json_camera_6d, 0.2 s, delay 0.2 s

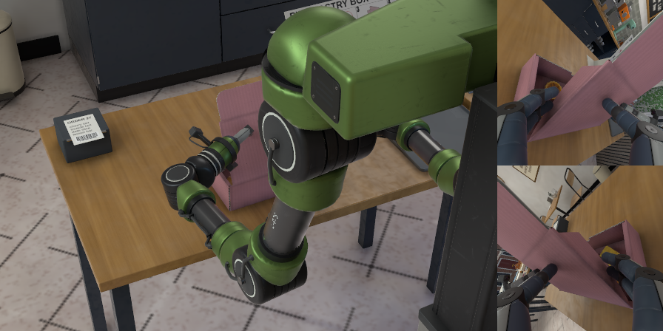R 112 -89 1829, -83 16 53, 55 30 78, 68, tips 0 -42 145, 12 39 147, -12 46 146. L -28 -45 1777, 27 -19 94, 66 -68 -33, 67, tips 0 41 145, 12 -39 146, -12 -47 146. Base. Camera 2009, -1 -79 -62
{"right": {"position": [0.112, -0.089, 1.829], "rotation": [0.039, -0.942, 0.335, 0.554, 0.299, 0.777], "gripper": 0.068, "thumb": [0.000, -0.042, 0.145], "index": [0.012, 0.039, 0.147], "middle": [-0.012, 0.046, 0.146]}, "left": {"position": [-0.028, -0.045, 1.777], "rotation": [-0.699, -0.712, 0.062, 0.660, -0.677, -0.325], "gripper": 0.067, "thumb": [0.000, 0.041, 0.145], "index": [0.012, -0.039, 0.146], "middle": [-0.012, -0.047, 0.146]}, "base": [0.000, 0.000, 0.000]}

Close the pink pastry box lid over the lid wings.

{"right": {"position": [0.115, -0.081, 1.848], "rotation": [0.059, -0.912, 0.406, 0.597, 0.359, 0.717], "gripper": 0.069, "thumb": [0.000, -0.043, 0.145], "index": [0.012, 0.040, 0.147], "middle": [-0.012, 0.045, 0.146]}, "left": {"position": [-0.038, -0.033, 1.790], "rotation": [-0.739, -0.665, 0.111, 0.623, -0.737, -0.262], "gripper": 0.068, "thumb": [0.000, 0.042, 0.145], "index": [0.012, -0.040, 0.146], "middle": [-0.012, -0.045, 0.146]}, "base": [0.000, 0.000, 0.000]}
